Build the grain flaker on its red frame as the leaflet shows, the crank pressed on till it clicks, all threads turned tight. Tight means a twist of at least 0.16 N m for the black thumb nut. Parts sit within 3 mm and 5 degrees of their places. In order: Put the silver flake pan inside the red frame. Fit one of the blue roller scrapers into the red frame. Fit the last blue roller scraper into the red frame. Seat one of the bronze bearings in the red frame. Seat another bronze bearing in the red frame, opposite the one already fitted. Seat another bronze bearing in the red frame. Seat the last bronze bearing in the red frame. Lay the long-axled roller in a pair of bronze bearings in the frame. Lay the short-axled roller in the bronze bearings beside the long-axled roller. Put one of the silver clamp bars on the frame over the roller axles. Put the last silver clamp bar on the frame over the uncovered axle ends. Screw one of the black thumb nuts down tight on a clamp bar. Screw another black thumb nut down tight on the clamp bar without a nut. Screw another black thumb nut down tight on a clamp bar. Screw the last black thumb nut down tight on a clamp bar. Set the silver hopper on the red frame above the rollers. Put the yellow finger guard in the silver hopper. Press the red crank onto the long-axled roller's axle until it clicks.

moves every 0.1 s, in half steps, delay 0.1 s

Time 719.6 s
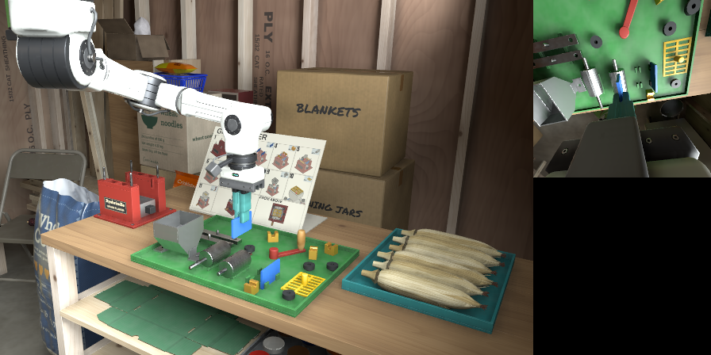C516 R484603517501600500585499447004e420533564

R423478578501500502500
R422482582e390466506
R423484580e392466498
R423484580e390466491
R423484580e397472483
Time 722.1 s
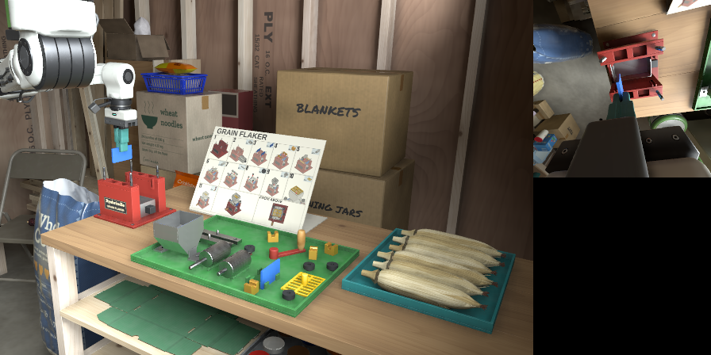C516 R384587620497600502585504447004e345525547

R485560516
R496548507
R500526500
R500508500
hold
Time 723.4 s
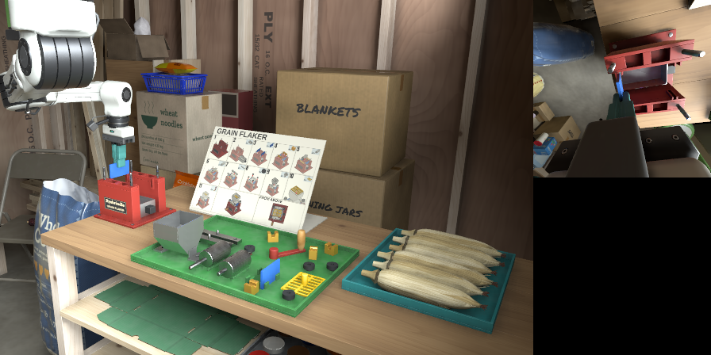C516 R381600623496600503585505447004e349533548

R506502495500500500500
R505500497
R505500497
R505502497499500498500
R501504498497500495500
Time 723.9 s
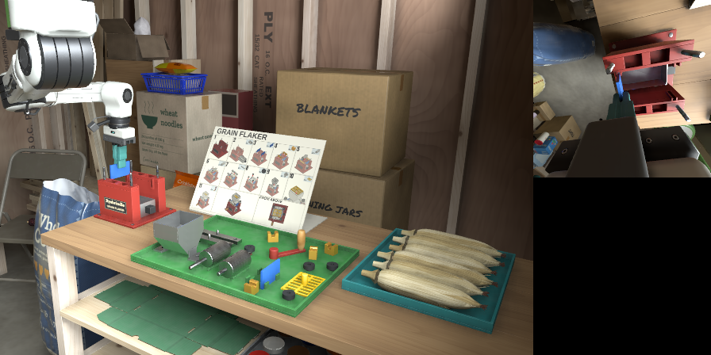C516 R382601623495600503585506448004e348533547

R498504501496500493500
R498504501496500493500
R499504502497500495500
hold
hold
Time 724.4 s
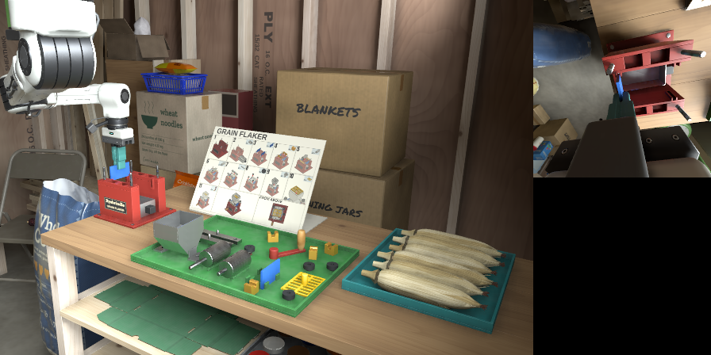C516 R382602623500600501585501448004e349534547

hold
hold
R500508500
R500518500
R500524500
R498522499
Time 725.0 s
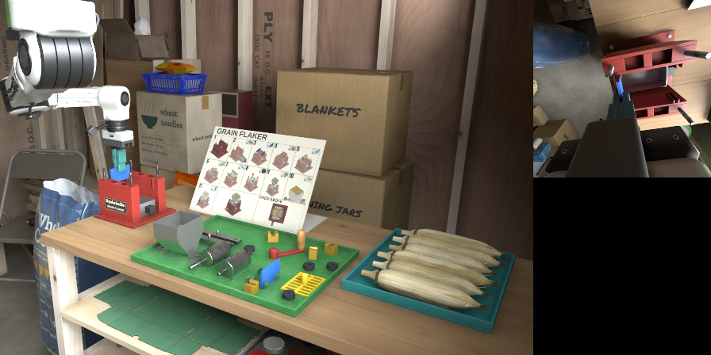C516 R382604623500600501585500448004e350535547

R499518498
R501512498
R500506500
hold
hold
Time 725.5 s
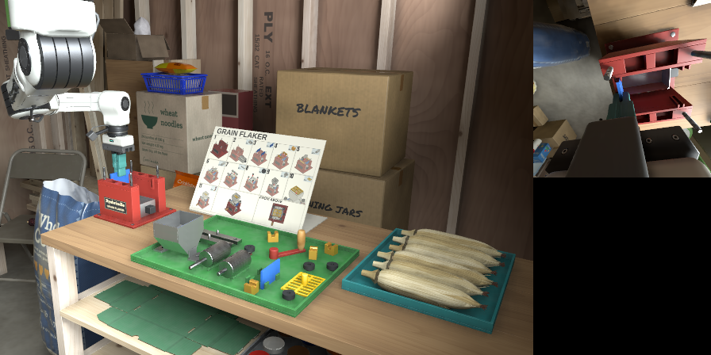C516 R381608623500600500585500447004e350537547

R500502500500500500512
hold
hold
hold
hold
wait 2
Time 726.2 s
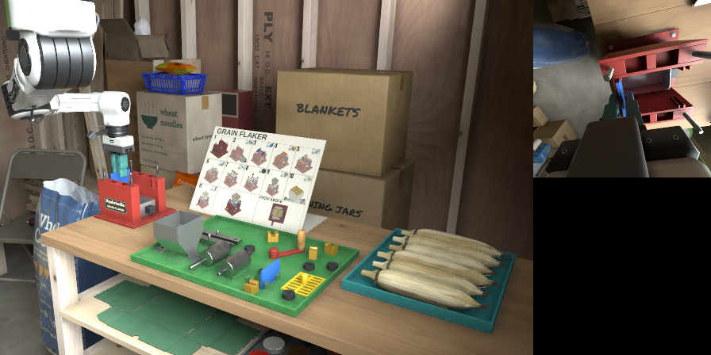C516 R382608623500600500585500447016e351537547

hold
R500488500e497486503
R501470498
R504446495
R512424489
R526418474500500500503
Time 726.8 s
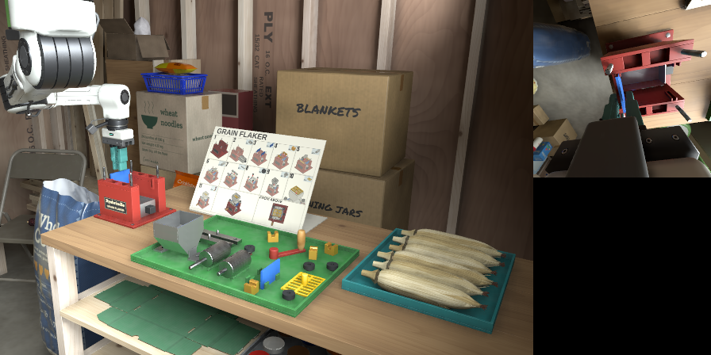C516 R382600622500600500585500448016e349534547

R547432453
R562458437e481486488
R574484426e486498490
R577504422e494512492
R579516421e502522494
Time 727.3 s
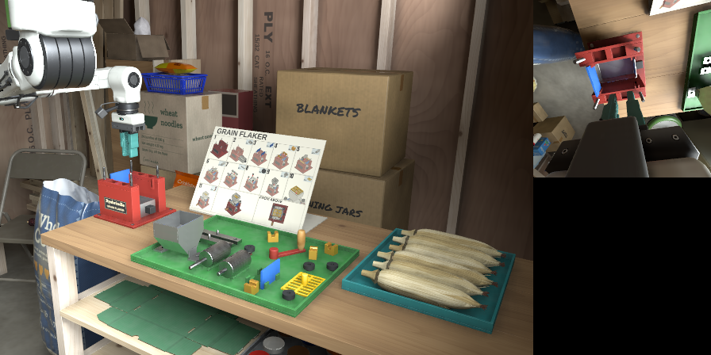C516 R396588608499600501585501448019e344529545

R577522420e507526498
R577524422e512526501
R576524424e517526505
R577522422e522526509
R577522422e526526512
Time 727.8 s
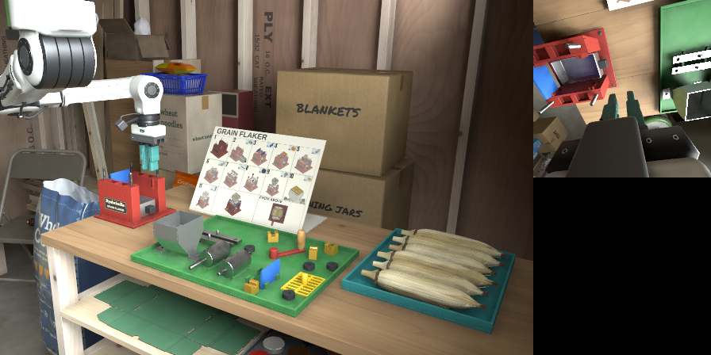C516 R416594588500600501585501448019e346535544

R577522422
R576520424
R575520422
R574520424
R576522424e557528521
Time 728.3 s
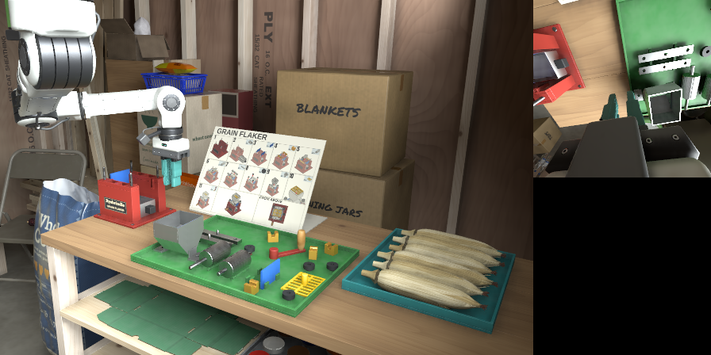C516 R436600568500600501585501448019e355542548

R576522424e562526522
R577522422e569530520
R577520422e575536515
R577520422e580534513
R574522424e583532509
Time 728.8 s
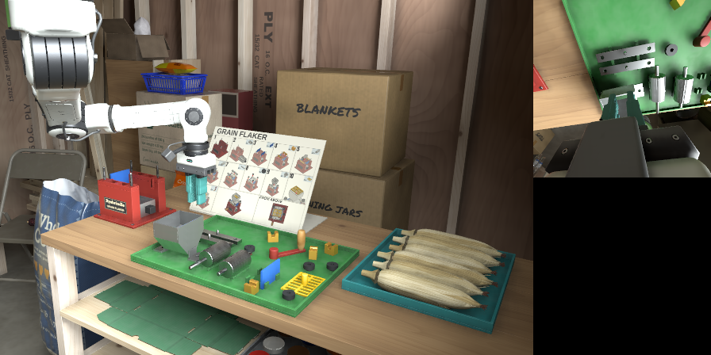C516 R456605548500600500585501448019e372551553

R574522424e586532506
R577522422e591532501
R577522422e593530496
R574520424e595528490
R574520424e594528484
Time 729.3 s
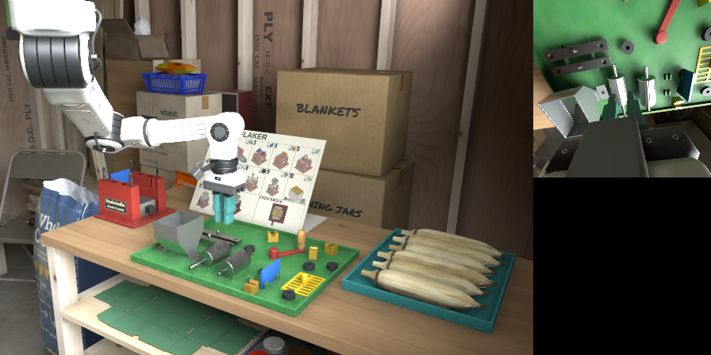C516 R476611528499600500585501448019e396559554

R576522424e595526480
R576522424e595522473
R574520426e592518470
R571518429e587514467
R559518440e572512469
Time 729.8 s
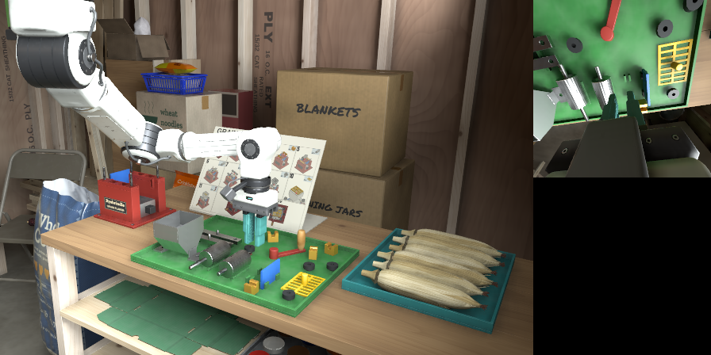C516 R495617509499600500585501448019e421565549

R544512456e548508477
R526506474e527504485
Re510502495
hold
hold
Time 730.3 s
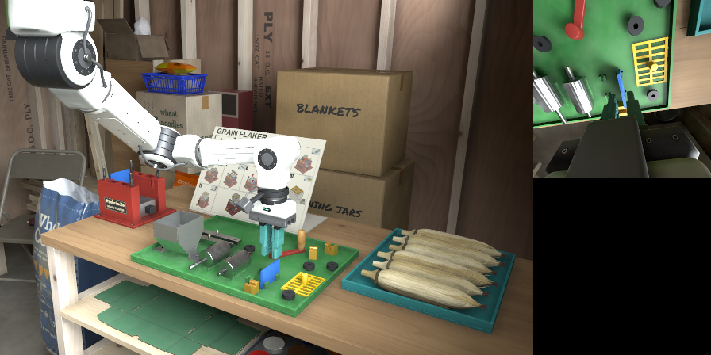C516 R504619501500600500585500448019e433566543

hold
R499514498
R499528498
R498534499
R500530500
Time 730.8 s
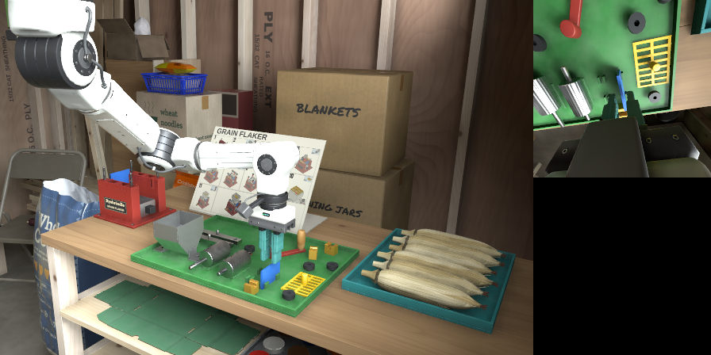C516 R503623500500600500585500447019e433568542

R500528500
R500524500
R500514500
hold
hold
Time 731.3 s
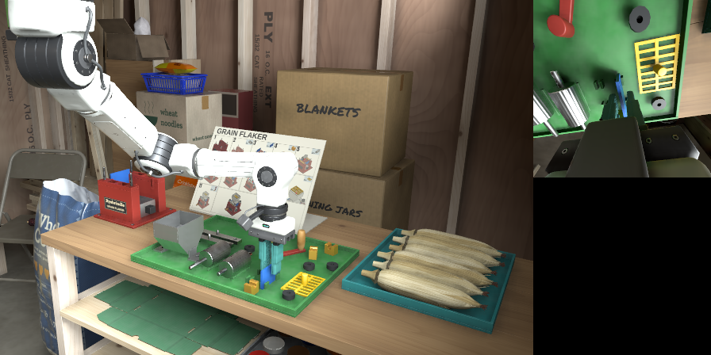C516 R503629500500600500585500447019e431570541

R500498500498500499481
hold
hold
hold
hold
